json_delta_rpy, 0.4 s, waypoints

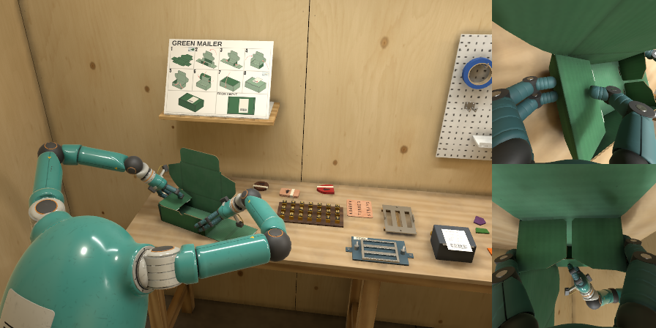R 556 -72 868, 3 79 -61, -100 2 -2, 126, tips 0 -88 137, 12 72 146, -12 80 143. L 589 109 880, 44 -50 -75, -28 -87 41, 42, tips 0 29 129, 12 -31 130, -12 -30 131. Base. Camera -609 -904 1863, 76 44 -47, 49 -87 -2

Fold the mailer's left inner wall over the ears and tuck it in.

{"right": {"position": {"x": -0.7, "y": 3.4, "z": -0.2}, "rotation": {"roll": -0.1, "pitch": 0.0, "yaw": 0.6}, "thumb": {"thumb_x": 0.0, "thumb_y": 2.3, "thumb_z": 1.6}, "index": {"index_x": 0.0, "index_y": -2.9, "index_z": 1.0}, "middle": {"middle_x": 0.0, "middle_y": -0.8, "middle_z": 0.7}}, "left": {"position": {"x": -0.7, "y": -3.8, "z": 0.0}, "rotation": {"roll": -0.3, "pitch": 0.0, "yaw": -0.4}, "grip": 0.21, "thumb": {"thumb_x": 0.0, "thumb_y": 0.4, "thumb_z": -0.3}, "index": {"index_x": 0.0, "index_y": 9.7, "index_z": -0.9}, "middle": {"middle_x": 0.0, "middle_y": 3.5, "middle_z": -0.9}}}
